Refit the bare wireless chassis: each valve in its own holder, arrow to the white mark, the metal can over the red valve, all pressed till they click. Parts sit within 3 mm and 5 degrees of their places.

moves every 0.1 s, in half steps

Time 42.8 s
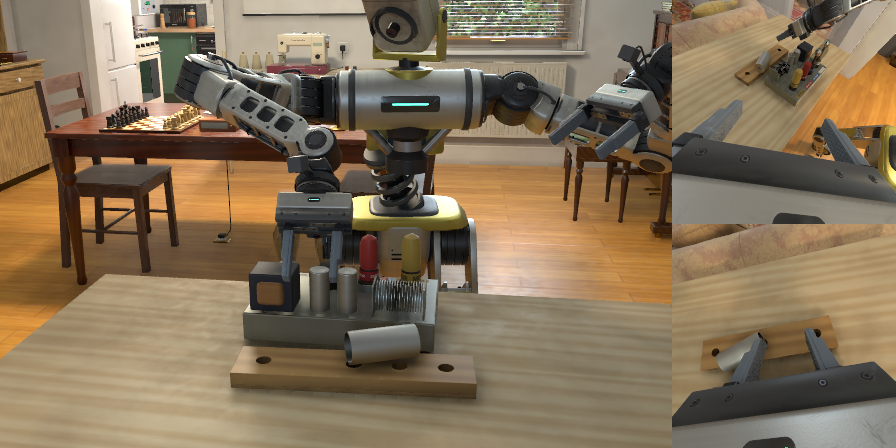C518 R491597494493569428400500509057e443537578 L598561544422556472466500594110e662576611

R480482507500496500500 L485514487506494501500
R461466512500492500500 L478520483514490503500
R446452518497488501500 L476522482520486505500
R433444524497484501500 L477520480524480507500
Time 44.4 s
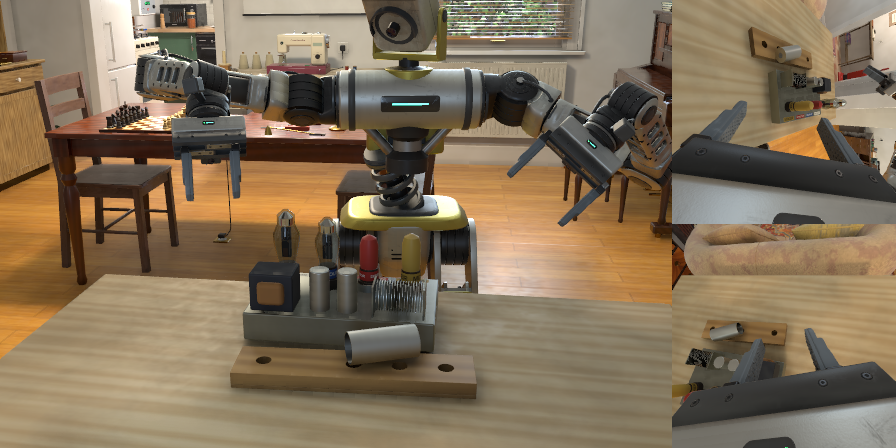C518 R456571512513567427402500482057e414539615 L578579527426561471432436536099e653581596

L479518481527478509494
L478518478528478507500
L478520478528478507494
L479520481527478509500
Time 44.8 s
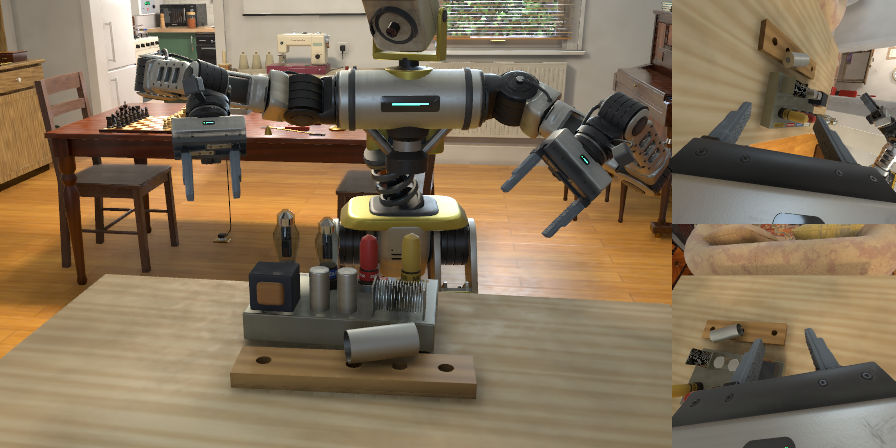C518 R456571512513567427402500482057e414539615 L573583523427563473433427509087e648582591

L479520481527478509494
L478518478527478506500
L478518478527478506494
L477518480527478509500
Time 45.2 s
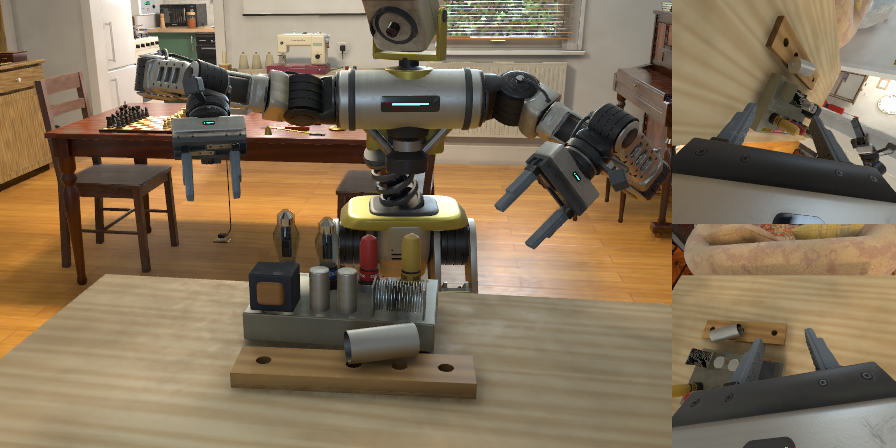C518 R456571512513567427402500482057e414539615 L569587518428565474438424482075e644583586

L478516478527478509493
L478518478527478509500
L478518478527478509494
L478518478528478507500
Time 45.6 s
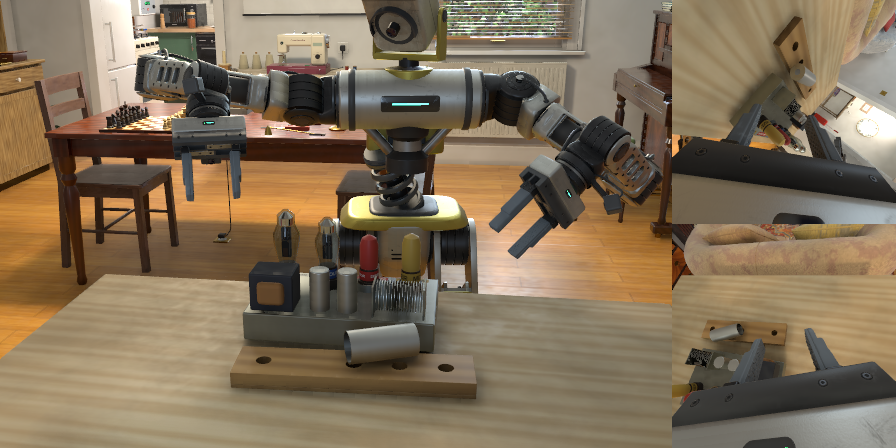C518 R456571512513567427402500482057e414539615 L563591513428565476448427456062e638585582

L478518478527478506496
L478518478526478508500
L480518479527478509500
L481516477527478509500
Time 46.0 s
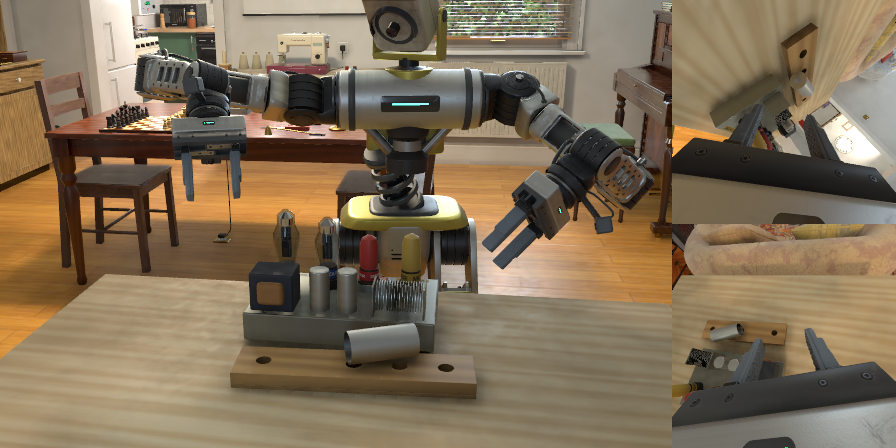C518 R456571512513567427402500482057e414539615 L559595508428566478462436433058e633585578

L479516476528478507500
L476516477528478507500
L478516478527478509500
L479514476526478508500
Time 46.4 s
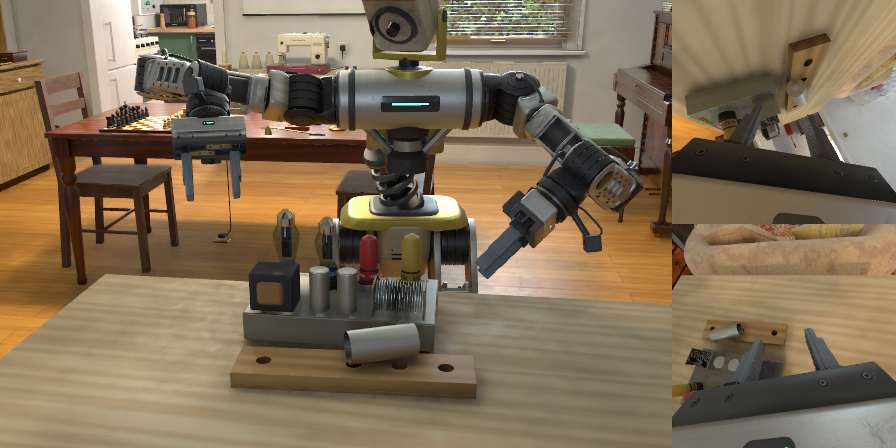C518 R456571512513567427402500482057e414539615 L554599503428566480478451416058e626585574

L480514475527478506500
L478514474528478507500
L477514475527478509500
L477512475527478509500
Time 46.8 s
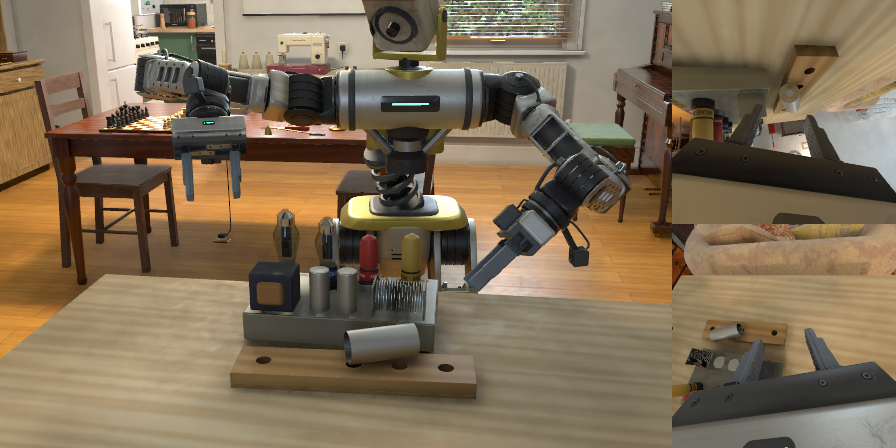C518 R456571512513567427402500482057e414539615 L549602498427566482496469405058e619584571

L476512477527478509500
L475514479526478508500
L473516482526478508500
L470520488526480508500
